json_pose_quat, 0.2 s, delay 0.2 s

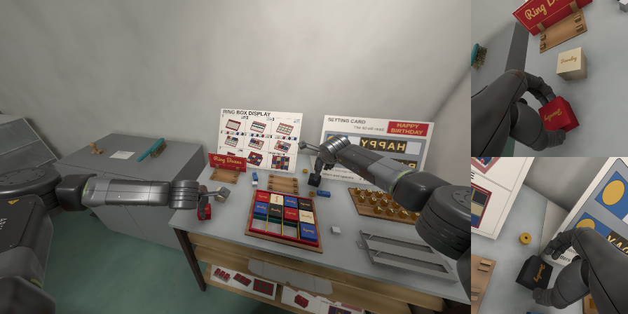R 732 -188 64, 0 0 -100, 97 -24 0, 56, tips 15 11 125, 24 82 126, 7 82 125, -9 40 66, -22 39 59. L 448 245 41, 0 0 -100, -94 -35 0, 46, tips 15 -14 125, 24 -74 126, 6 -75 126, -10 -40 66, -21 -39 59. Base. Head 15 31. Camera 118 24 542, 79 22 -58, 26 -97 -2
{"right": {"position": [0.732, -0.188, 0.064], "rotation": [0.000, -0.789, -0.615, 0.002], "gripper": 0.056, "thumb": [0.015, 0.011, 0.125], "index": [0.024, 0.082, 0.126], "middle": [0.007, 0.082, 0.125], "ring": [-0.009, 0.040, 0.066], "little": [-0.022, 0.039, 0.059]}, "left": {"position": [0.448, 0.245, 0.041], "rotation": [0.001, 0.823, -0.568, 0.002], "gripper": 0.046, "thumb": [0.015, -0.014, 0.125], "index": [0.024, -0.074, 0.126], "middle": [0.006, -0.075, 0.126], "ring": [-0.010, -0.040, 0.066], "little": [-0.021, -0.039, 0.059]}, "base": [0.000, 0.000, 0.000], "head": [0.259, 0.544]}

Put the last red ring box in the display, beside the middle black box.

{"right": {"middle": [0.007, 0.082, 0.126], "ring": [-0.009, 0.040, 0.065], "little": [-0.021, 0.039, 0.060]}, "left": {"position": [0.448, 0.245, 0.067], "gripper": 0.029, "thumb": [0.016, -0.025, 0.123], "index": [0.023, -0.070, 0.125], "middle": [0.006, -0.071, 0.124], "ring": [-0.010, -0.040, 0.061], "little": [-0.020, -0.040, 0.055]}}
